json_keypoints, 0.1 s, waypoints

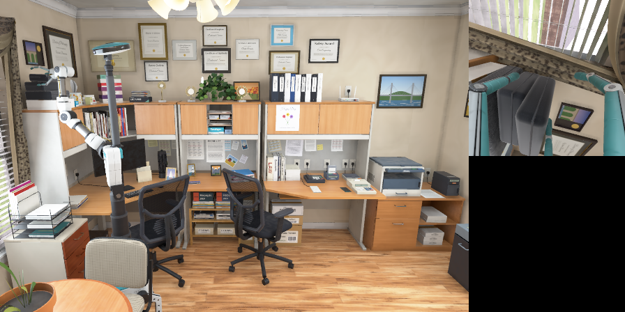R 407 -724 1194, 70 -71 -11, -15 -30 94, 136, tips 0 -74 200, 64 37 199, -63 42 199. Base. Camera 312 2292 1145, -48 -84 -24, -87 50 0
{"arm": {"points": [323.8, -638.9, 1207.7, 419.3, -700.6, 1121.0, 395.3, -747.4, 1267.4], "thumb": [0.0, -73.6, 199.5], "index": [63.8, 36.7, 199.4], "middle": [-62.7, 41.9, 199.2]}, "base": [0.0, 0.0, 0.000]}

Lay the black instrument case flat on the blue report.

{"arm": {"points": [321.5, -636.9, 1220.0, 417.2, -698.0, 1134.5, 391.8, -746.7, 1276.7], "thumb": [0.0, -73.7, 199.5], "index": [63.6, 36.7, 200.0], "middle": [-67.7, 17.9, 199.2]}, "base": [1.0, 0.0, 0.001]}
